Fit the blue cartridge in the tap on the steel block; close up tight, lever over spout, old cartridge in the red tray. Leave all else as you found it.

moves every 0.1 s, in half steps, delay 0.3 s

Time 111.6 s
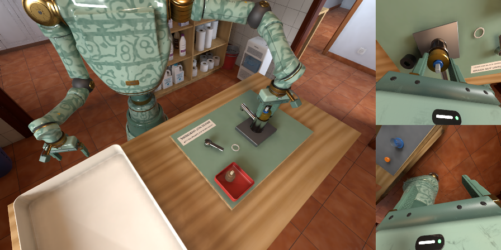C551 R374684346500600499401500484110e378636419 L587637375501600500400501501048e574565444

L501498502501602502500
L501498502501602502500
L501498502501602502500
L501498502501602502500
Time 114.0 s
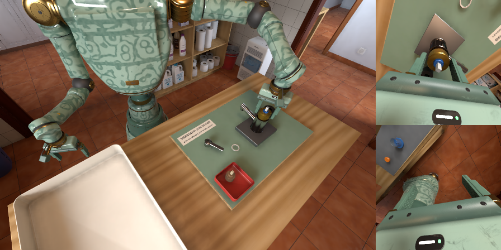C551 R374684346500600499401500484110e379636419 L587636375500600500405499532057e574565444

L500500502500398500500
L501500502500398500500
L502498500500398500500
L500498500500398500500
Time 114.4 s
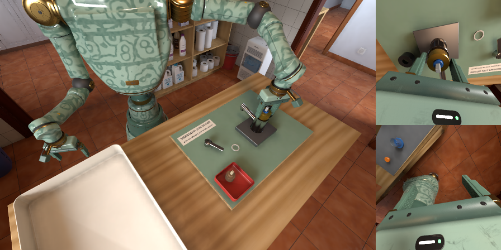C551 R374684346500600499401500484110e379636419 L587637375500600500410500456057e574565444

L500500500500398498500
L501500502500398498500
L500500502500398500500e502490500
L500498502500396500500
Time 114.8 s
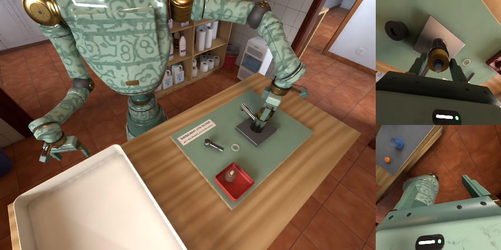C551 R374684346500600499401500484110e379636419 L588637375500600500458500409057e574565444

L500498500500404500500
L500500502500442500500
L500500500500480500500
hold
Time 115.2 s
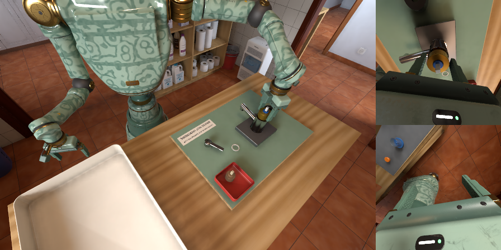C551 R374684346500600499401500484110e378636419 L588637376500600500535500406057e574564444

L498498500500502500460
L500498502500502500460
L500498502500500500460
L502498500500500500490
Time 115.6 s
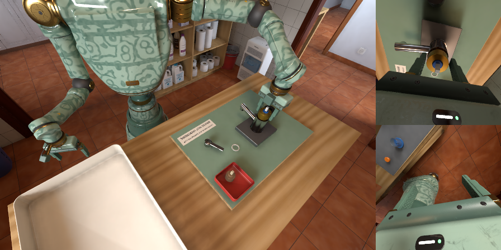C551 R374684346500600499401500484110e378636419 L588637376500600500558500419057e574564444

L502498500500500500490
L502498500500500500490
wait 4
L500498498500544500500
L500498498500588500500
L500498498498602500500
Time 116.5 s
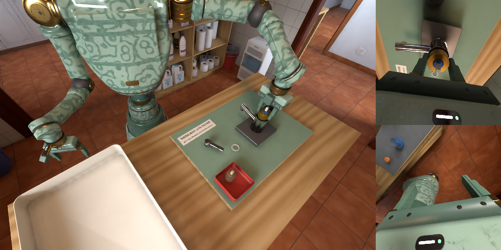C551 R374684346500600499401500484110e378636419 L588637376500600500558500419048e574564444

L500498498498602500500
L498498500500602500500
L498498500500604502500
L498498500500604502500
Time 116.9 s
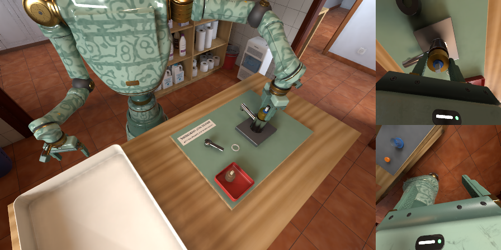C551 R374684346500600499401500484110e378636419 L588637375500600500490500400048e574565444

L498498500500602502500
L498496500500602502500
L498496501500602502500
L500496502498602501500
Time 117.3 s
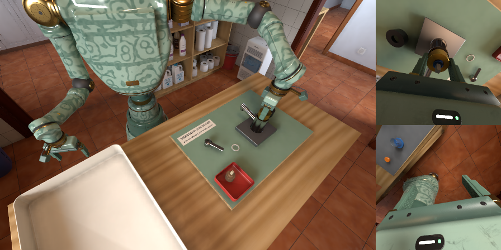C551 R374684346500600499401500484110e378636419 L588637375500600501422500437048e574565444

L500496502500602502500
L500496502500602502500
L500496502500602502500
L500496502500602502500
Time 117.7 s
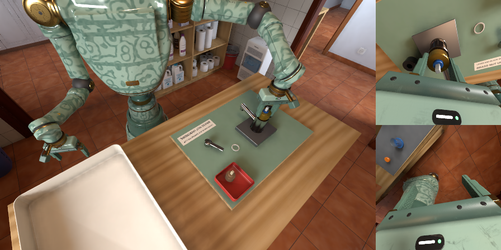C551 R374684346500600499401500484110e378636419 L587637375501600500401501510048e574566444

L500496502500602502500
L500498502501602502500e500494498
L501498502501604502500
L501498502501602502500
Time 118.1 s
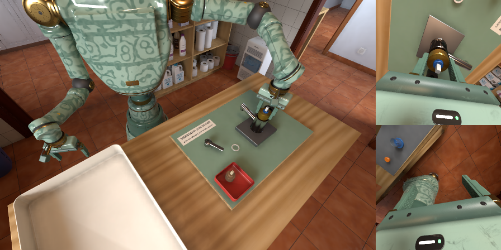C551 R374684346500600499401500484110e378636419 L587637375501600500437501578048e574566445

L501498502502602500500
L501498502500602500500
L500498502500596500510
L500498502500558500509
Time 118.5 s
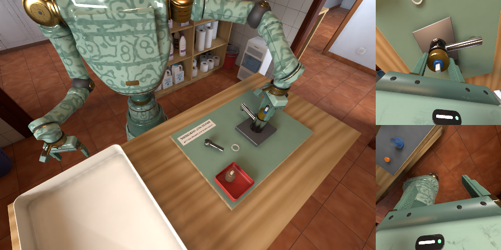C551 R374684346500600499401500484110e378636419 L587637375500600500501500600048e574565445

L500500502502514500500
L500500500500460500500
L500500500500416500500
L500500500500400498500
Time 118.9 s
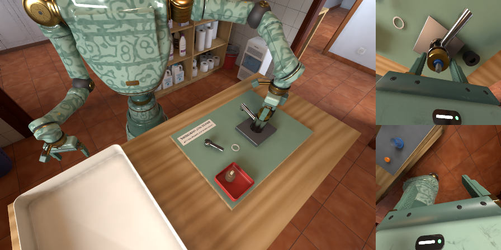C551 R374684346500600499401500484110e378636419 L587637376500600500552500585057e574565445

L500498500500398498500
L500498500500396500500
L500498500500398500500
L500498500500398500500
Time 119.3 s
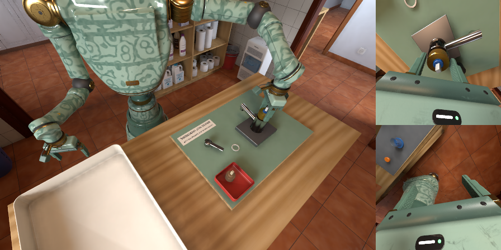C551 R374684346500600499401500484110e378636419 L587637376501600500495500600057e574566445

L500498500500398500500
L500500500500398500500
L500500500502398500500
L500500500502396500500
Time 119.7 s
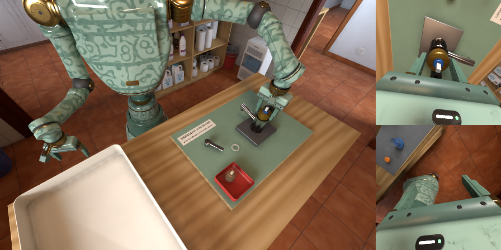C551 R374684346500600499401500484110e378636419 L587637375500600500425500567057e574566444

L500500500500396498500
L500500500500398498500e500492500
L500498502500398500500
L500498500500398500500
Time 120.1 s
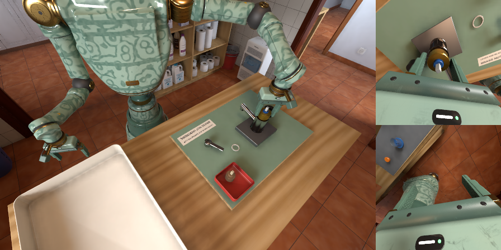C551 R374684346500600499401500484110e378636419 L587637375500600500400500494057e574566444

L501500502500398500500
L501500502500398500500
L501500502500398500500
L500500502500398498500
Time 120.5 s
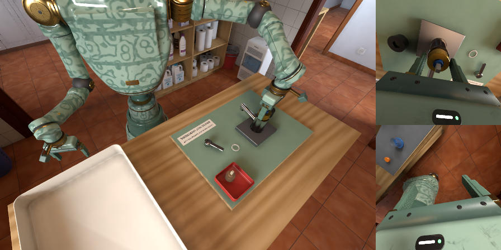C551 R374684346500600499401500484110e379636419 L588637375500600500433500425057e574565444

L499500504500398498500
L501498504500398500500
L501498502500404500500
L500500500500440500500
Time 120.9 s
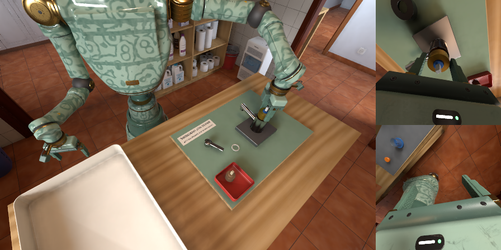C551 R374684346500600499401500484110e379636419 L588637376500600500516500401057e574565444

hold
hold
L500498502500500500460
L500498502500500500460
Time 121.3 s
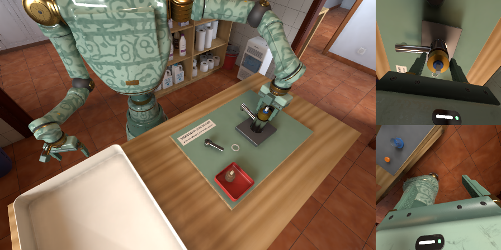C551 R374684346500600499401500484110e379636419 L588637376500600500558500419057e574565445

L500498502500502500460
L500498502500502500490
L500498502500500500490
L500498502500500500490
hold
